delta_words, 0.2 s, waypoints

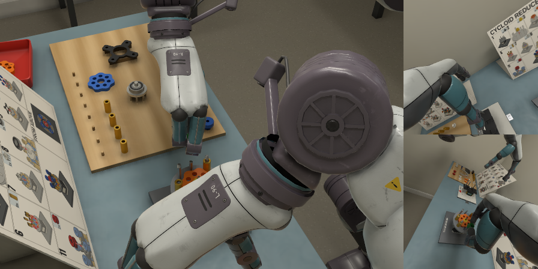R -16 606 577, 1 100 -5, 8 -5 -100, 5, tips 25 39 133, 27 74 135, 8 56 79. L -11 491 268, 0 100 0, 93 0 37, 119, tips 22 14 152, 30 -130 154, 6 -130 154. Camera 1538, 1 72 70, 100 -1 0

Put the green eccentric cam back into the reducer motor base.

R right 10 down 10 near 50 tipnear 1 cw 1 close 5t501504498i501495498m500500500 L down 1 near 1 tipaway 0
